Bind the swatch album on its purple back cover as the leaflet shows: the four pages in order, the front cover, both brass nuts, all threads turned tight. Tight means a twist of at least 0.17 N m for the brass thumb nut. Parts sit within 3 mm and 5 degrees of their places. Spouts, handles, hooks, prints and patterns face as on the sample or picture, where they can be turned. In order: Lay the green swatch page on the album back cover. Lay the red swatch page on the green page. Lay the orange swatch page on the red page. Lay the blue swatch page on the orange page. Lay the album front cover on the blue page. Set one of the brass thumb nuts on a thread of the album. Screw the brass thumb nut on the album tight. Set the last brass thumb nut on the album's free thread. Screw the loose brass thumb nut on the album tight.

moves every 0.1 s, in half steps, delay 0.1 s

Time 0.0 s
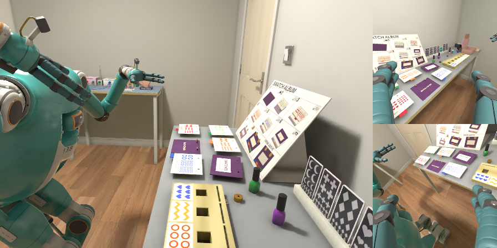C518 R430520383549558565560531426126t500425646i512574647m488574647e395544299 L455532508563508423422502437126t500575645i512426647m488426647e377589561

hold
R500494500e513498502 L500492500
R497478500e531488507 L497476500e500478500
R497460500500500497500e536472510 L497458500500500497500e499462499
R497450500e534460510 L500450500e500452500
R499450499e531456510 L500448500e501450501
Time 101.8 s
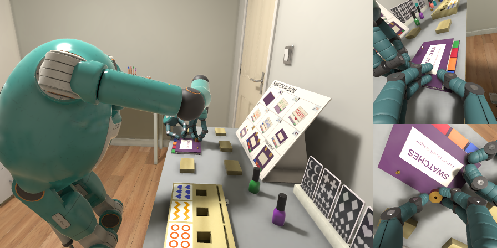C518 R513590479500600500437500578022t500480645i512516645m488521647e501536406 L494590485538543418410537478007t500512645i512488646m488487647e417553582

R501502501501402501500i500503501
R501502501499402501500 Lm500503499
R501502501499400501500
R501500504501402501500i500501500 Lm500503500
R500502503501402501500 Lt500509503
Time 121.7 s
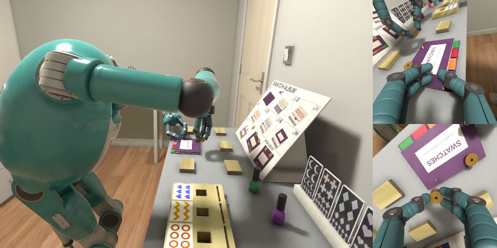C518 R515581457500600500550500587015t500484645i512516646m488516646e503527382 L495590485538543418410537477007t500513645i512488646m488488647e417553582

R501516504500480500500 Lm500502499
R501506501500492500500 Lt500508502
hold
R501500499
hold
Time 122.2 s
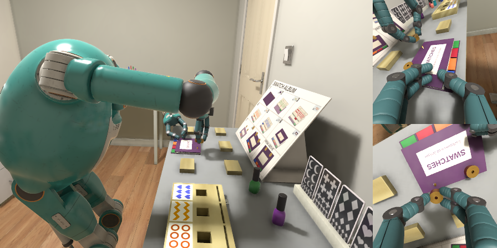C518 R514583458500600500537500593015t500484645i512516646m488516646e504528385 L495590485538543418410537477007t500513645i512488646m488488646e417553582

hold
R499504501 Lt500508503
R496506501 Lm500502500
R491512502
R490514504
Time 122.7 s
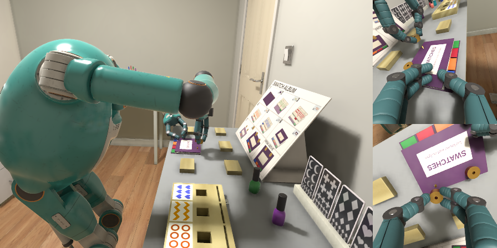C518 R514584458500600500538500593015t500484645i512516646m488516646e503528384 L495590485538543418410537477007t500513645i512488646m488488646e417553582

R491512502499500499500 Lm500501500
R494508503
hold
hold
Lt500507503
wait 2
R503506500
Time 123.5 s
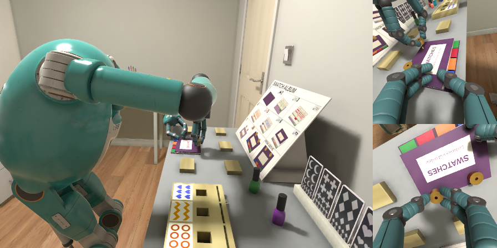C518 R512587459500600500538500593015t500484645i512516646m488516646e503530385 L494590485538543418410537477007t500512645i512488646m488488647e417553582

R503510500501500501500
R501512501 Lt500508503
R503510500
R500512500
R500512500
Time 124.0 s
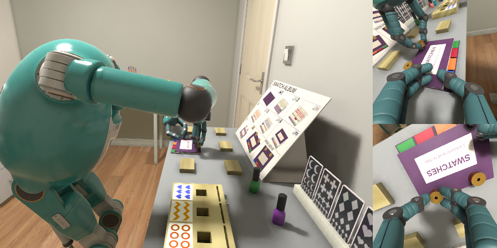C518 R512589459500600500538500593015t500484645i512516646m488516646e503531385 L494590485538543418410537477007t500512645i512488646m488488647e417553582

R501512501
R503512500
hold
R500500500t500507497i500495498m500495499
hold
hold
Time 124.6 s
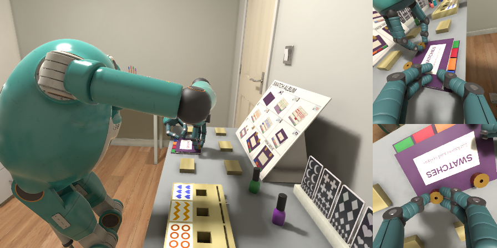C518 R512591459500600500538500593015t500484645i512516646m488516646e503532385 L494590485538543418410537477007t500512645i512488646m488488647e417553582

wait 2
Lt500509502m500502499
R503500500500516500500t500508497i500494498m500493498
R501500501500558500500t500509497
R501502501499594499500t500508497i500495498m500494498
R501502501499606499500t500507498i500496499m500495499
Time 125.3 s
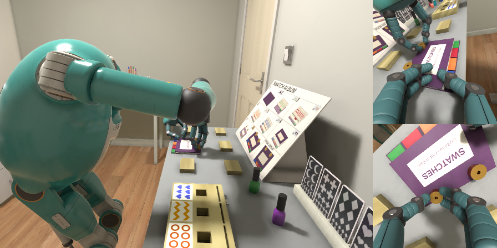C518 R512591459500600500563500578014t500484645i512515646m488516646e503532385 L495590485538543418410537477007t500513645i512488646m488488646e417553582

R501500501499608499500 Lt500508503
R501500501500608500500
R501502501501608499500
R501502501499608499500e496522504
R501502501499610499500 Lm500502500
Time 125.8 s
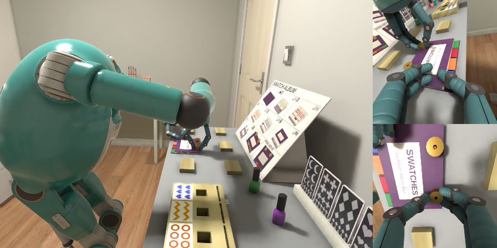C518 R511590459500600501599500488015t500484645i512516646m488516647e502536385 L495590485538543418410537477007t500513645i512488646m488488646e417553582

R501502501499608499500
R501502501499608499500t500509496i500494498m500494497
R501502501500608500500t500508497i500495498m500494498
R503502500501608499500t500507497m500495498e500498500 Lt500508503m500501500
R503500500499608499500t500508497m500494498
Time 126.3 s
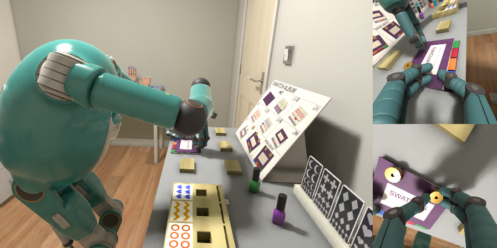C518 R512591460500600500541501409014t500484645i512516646m488516646e501541387 L495590485538543418410537477007t500513645i512488646m488488646e417553582

R503500500499608499500t500509496i500494498m500493498
R503502500499608499500t500510496i500493498e501498499 Lt500508504
R503500500500608500500t500509497i500494498m500494498 Lm500501501
R504500499500608500500t500507497i500495498m500495498
R503500497499608499500i500496499e499498499 Lm500502500
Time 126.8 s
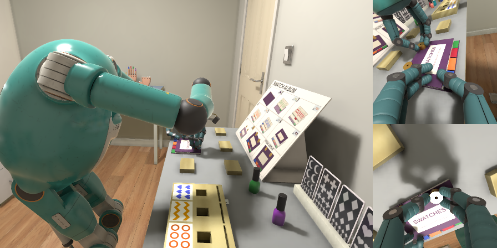C518 R512591460499600500444500417014t500484645i512515646m488516647e501540387 L494590485538543418410537477007t500512646i512488646m488488647e417553582

R501500499499608499500e503488497
R501500499500608497500 L499518501t500509502
R501500499499608499500t500507498
R501500499500608500500e500496497
R501500499500608500500
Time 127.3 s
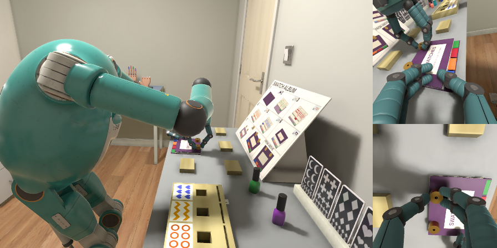C518 R513591459500600500400500504015t500484645i512516646m488516646e501541387 L495590485538543418410537477007t500513645i512488646m488488647e417553582

R500500497499608499500
R500500497499608499500e502494496
R499502499500608497500t500504498i500497499m500497499
R499502499500608497500t500501500i500499500m500499500e499504499
R500500500500592500500t500499500i500501500m500501500 Lt500508502m500500499
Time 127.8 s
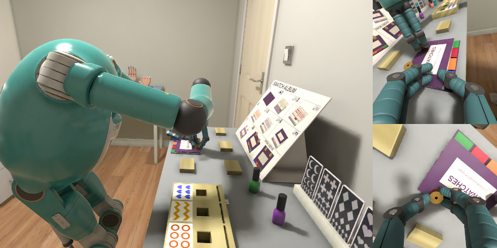C518 R512591459500600500451500587015t500484645i512516646m488516646e501540386 L495590485538543418410537477007t500513645i512488646m488488647e417553582

R500502500499552501500t500498500i500503500m500502500
R501502501500500500500t500496500i500504500m500504500
R503500500500442500500t500496500i500505500m500504500 Lt500508503m500501500
R503500500499404501500t500496500i500503500
R504502502500390503500i500502500
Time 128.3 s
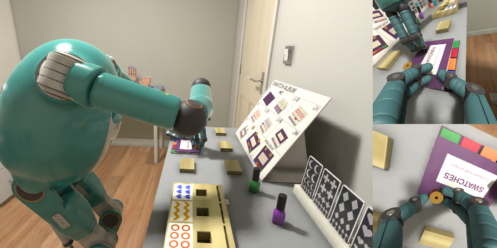C518 R512590459500600500454500589024t500479646i512520646m488521647e501541386 L495590485538543418410537477007t500512645i512488646m488488646e417553582

R503500503501390501500
R503500503501390501500t500499500
R503500503500388503500
R503500503499390501500
R500502503501390501500
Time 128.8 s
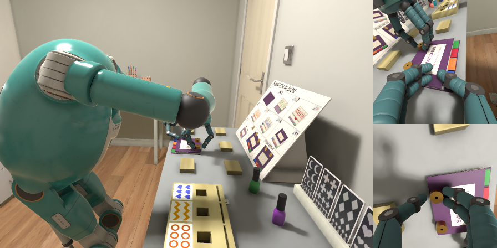C518 R513590459500600500400500504027t500477646i512521647m488522647e502536386 L495590485538543418410537477007t500512645i512488646m488488646e417553582

R500502503500390503500
R501500501500390503500 Lm500502501
R500500503501388501500 Lt500508504
R499500501501388501500
R499500501500390500500
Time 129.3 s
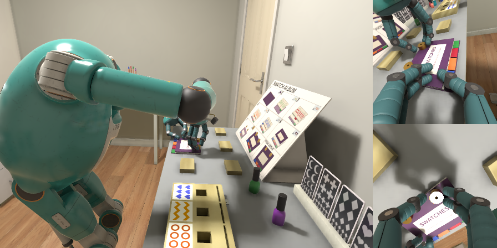C518 R512591460500600500438500422027t500477646i512521647m488522647e503532386 L495590485538543418410537477007t500513645i512488646m488488647e417553582

R500502500499390501500
R500502500500388503500 Lt500508502
R500500500500390503500 Lm500501499
R500500500501390501500
R499502499500388503500
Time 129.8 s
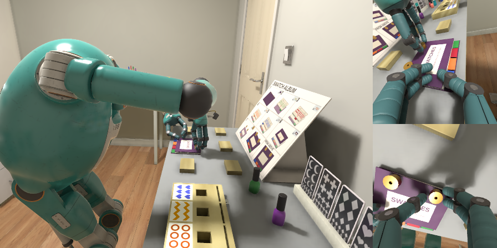C518 R512591460500600500536500407027t500477646i512521647m488522647e503529386 L495590485538543418410537477007t500512646i512488646m488488647e417553582

R499502499500388503500
R500500500501390501500
R501500499501390501500
R502500496499388501500
R501500499499390501500
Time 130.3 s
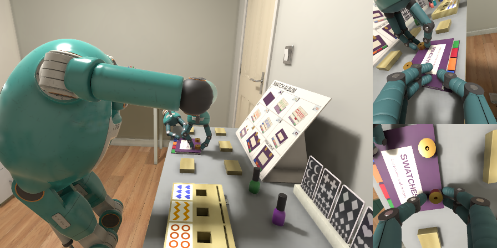C518 R512591459500600500600500495027t500477646i512521647m488522647e504526386 L494590485538543418410537478007t500512645i512488646m488488647e417553582

R501500499500388503500 Lt500509502
R503502497500390503500
R504502499500390503500t500505500i500495500m500495500
R503500500500388503500
R503500500501406501500t500505500i500495500m500495500 Lt500508503
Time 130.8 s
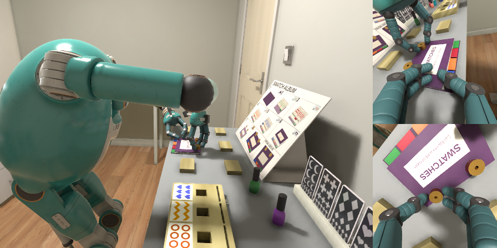C518 R512591459500600500563500578026t500478646i512521647m488521647e504524385 L495590485538543418410537477007t500513645i512488646m488488646e417553582

R500502500500450500500t500501500i500499500m500499500
R500502500t500505498i500497499m500497499
R501500501500498500500t500509497i500493498m500494498
Rt500511496i500491497m500492497
Rt500510496
R500500500500518500500t500510496i500491497m500492497
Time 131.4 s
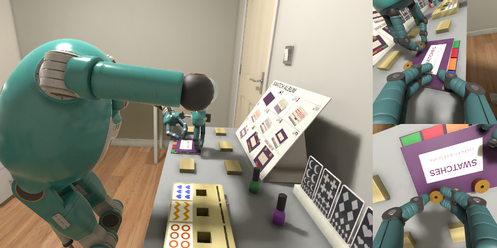C518 R512591459500600500524500597016t500483645i512517646m488516646e504524385 L495590485538543418410537477007t500513645i512488646m488488646e417553582

R500500500500560500500
R500500500500594500500i500492497
R499500501499608499500
R499500501499612499500
R500500503500612497500 Lt500508504
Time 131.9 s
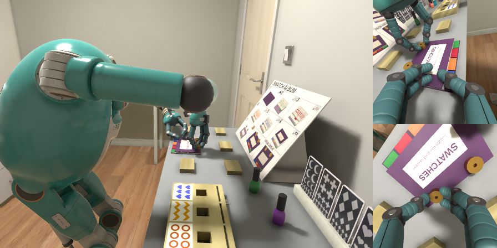C518 R512591459500600500568500574016t500483645i512516646m488516646e504525385 L495590485538543418410537477007t500513645i512488646m488488646e417553582

R500500503500610497500e501500501
R501500501500610497500
R503500503501610499500 Lm500502500
R503500503501610499500 Lt500509503
R503500503499610499500
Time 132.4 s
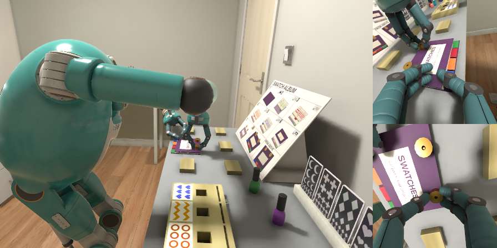C518 R511591459500600500595500468015t500483645i512516646m488516646e504526386 L494590485538543418410537478007t500512646i512488646m488487647e417553582

R504500502499612499500
R504500502500610497500
R504500502500612497500
R506500500500612497500
R506500500501612499500 Lt500509502
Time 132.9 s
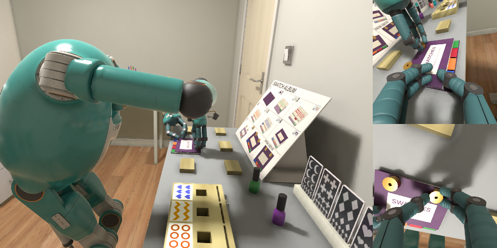C518 R512591460500600500521500402015t500483645i512516646m488516646e504529386 L494590485538543418410537478007t500512646i512488646m488488647e417553582

R504500499500610500500
R504500499499610499500 Lm500502499
R504500499499610499500
R503500497499612499500
R503500497499610499500
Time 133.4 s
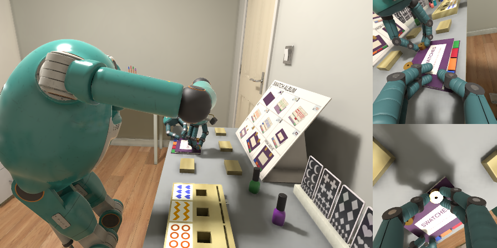C518 R512591460500600500426500433015t500484645i512516646m488516646e503532386 L495590485538543418410537477007t500513645i512488646m488488647e417553582

R503500497499610499500
R502500496500610497500
R502500496500612497500
R502500496499612499500
R500500497499610499500
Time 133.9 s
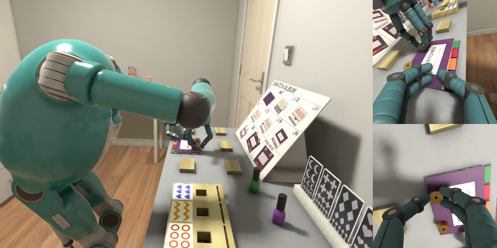C518 R513591459500600500405500531015t500484645i512516646m488516646e502536386 L495590485538543418410537477007t500513645i512488646m488488646e417553582

R500500497500610500500t500506498i500495498m500495498 Lm500502500
R497500497500610500500t500501500i500499500m500499500
R499500499499594499500t500499500i500501500m500501500
R499500499499552499500t500497500i500502500m500502500
R501500499500500500500t500496500i500504500m500503500
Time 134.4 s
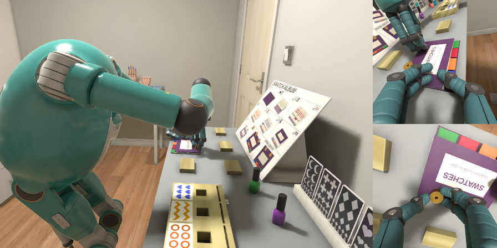C518 R512591459500600500467500594017t500483645i512517646m488518647e501540386 L495590485538543418410537477007t500513645i512488646m488488647e417553582

R503502500501442501500t500496500
R503502503500404503500 Lt500508503
R503500503500392503500
R503500503500390503500t500499500i500501500
R503500503501388501500t500499500m500501500
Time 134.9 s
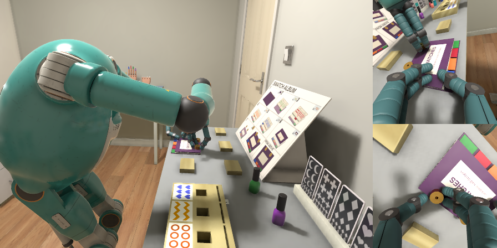C518 R513591459500600500428500569025t500478645i512521647m488521647e502538386 L495590485538543418410537477007t500513645i512488646m488488647e417553582

R501500501501388501500 Lm500501500
R501500501500390503500
R501500501500390503500
R501502504501390501500
R500502503501388501500
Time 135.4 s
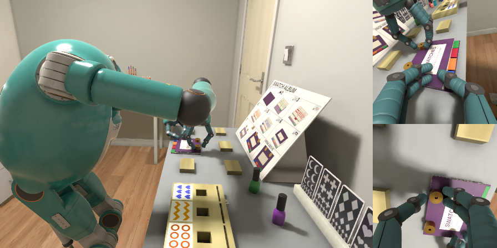C518 R513590459500600500404499473027t500478645i512521647m488522647e503534386 L495590485538543418410537477007t500513645i512488646m488488647e417553582

R500500503501388501500
R499500501500390503500
R499502501500390503500
R500500500501390501500
R500500500501388501500
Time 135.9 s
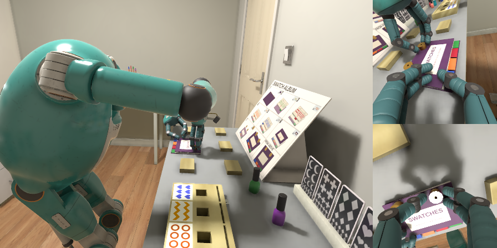C518 R512591460499600500476500403027t500478645i512521647m488522647e503530386 L495590485538543418410537477007t500513645i512488646m488488647e417553582

R499500501501388501500
R500500500500390503500
R500502497500390503500
R500502497501390501500
R499500499501390501500
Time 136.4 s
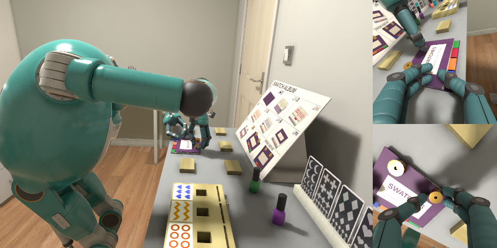C518 R512591459499600500572500431027t500478645i512521647m488522647e504528386 L495590485538543418410537477007t500513645i512488646m488488647e417553582

R500500500501388501500
R501500499500388503500
R503500497499390501500
R503500497501390501500
R501502499501388501500
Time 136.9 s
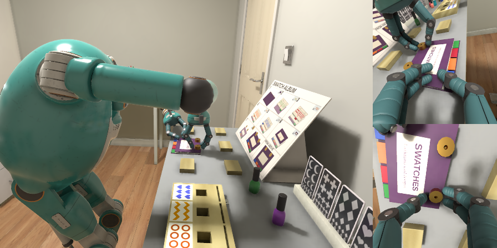C518 R512591459500600500596501527027t500478645i512521647m488522647e504526386 L495590485538543418410537477007t500513645i512488646m488488647e417553582

R503502500501388501500t500504500i500495500m500495500
R503500500500390503500
R503500497499408501500t500504500i500495500m500495500
R501502499500450500500t500504500i500496500m500495500
R500502500500484500500t500501499i500498499m500498499
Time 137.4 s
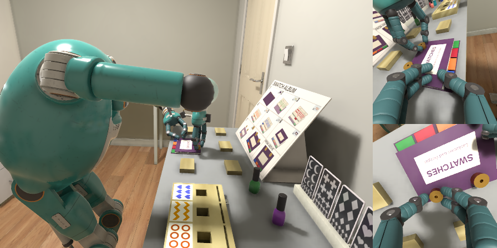C518 R512590459500600500530500595019t500481645i512518647m488518647e504524385 L495590485538543418410537477007t500513645i512488646m488488647e417553582

Rt500505498i500494498m500496498
Rt500508497i500491497m500493497
R500500500500518500500t500509497i500491497 Lt500507503
R500500500500560500500i500491497m500492498
R497500500500596500500i500491497
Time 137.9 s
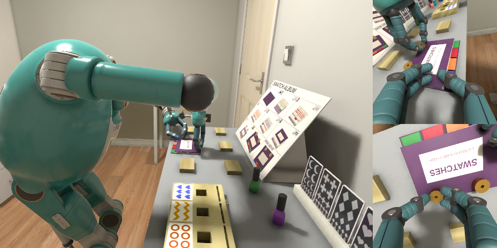C518 R512591459500600500528500596016t500484645i512517647m488516646e504524385 L495590485538543418410537477007t500513645i512488646m488488647e417553582

R496500501499608499500t500505498i500493498m500495498 Lm500501499
R497500503499610499500t500506498m500494498e500500503 Lt500508503
R497500503501610499500t500507497i500491497m500493497
R497500503501612499500t500508497m500492497
R499500501499612499500
